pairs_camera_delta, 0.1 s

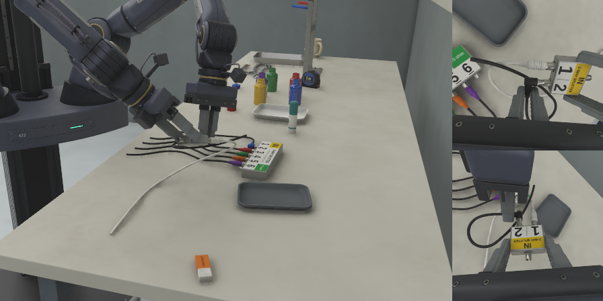R -84 -30 1028, 66 62 42, 57 -5 -82, 54. L -44 -29 1095, -12 99 10, -83 -4 -56, 9. Camera 483, 2 -93 -37

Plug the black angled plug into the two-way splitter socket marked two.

R: position x=+1 y=+0 z=+2 rotation rx=+0.2 ry=+0.2 rz=-0.5 grip=-9 | L: position x=-2 y=+0 z=-2 rotation rx=-0.3 ry=+0.2 rz=+0.3 grip=-9
